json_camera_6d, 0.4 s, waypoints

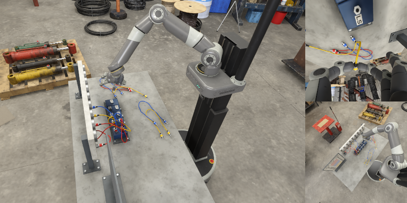R -278 -137 1542, -20 25 95, -97 -17 -16, 8, tips 0 -18 158, 30 95 176, 0 13 161, -30 94 177. Base. Camera 1989, 8 -72 -69
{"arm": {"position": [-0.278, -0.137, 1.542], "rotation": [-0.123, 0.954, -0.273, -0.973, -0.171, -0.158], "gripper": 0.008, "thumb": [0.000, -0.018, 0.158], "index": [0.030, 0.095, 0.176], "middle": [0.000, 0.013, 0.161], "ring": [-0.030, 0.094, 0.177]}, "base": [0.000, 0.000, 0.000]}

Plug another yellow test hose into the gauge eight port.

{"arm": {"position": [-0.307, -0.141, 1.528], "rotation": [0.447, 0.883, -0.143, -0.739, 0.275, -0.615], "gripper": 0.000, "thumb": [0.000, 0.001, 0.145], "index": [0.030, 0.095, 0.176], "middle": [0.000, -0.014, 0.141], "ring": [-0.030, 0.095, 0.176]}, "base": [0.000, 0.000, 0.000]}
